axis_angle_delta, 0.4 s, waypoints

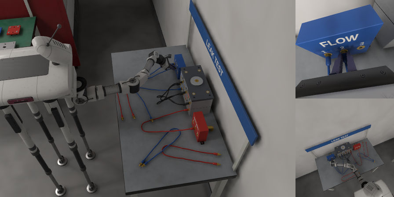R 961 340 61, 73 -1 -69, -1 -100 0, 14. Base. Camera 513 -1250 1621, 9 64 -76, 99 -16 -2

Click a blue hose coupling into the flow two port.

position: -0.1 0.0 -0.1; rotation: 0.25 -0.97 0.04 0.6; gripper: 2.9
base: -0.1 0.0 0.0
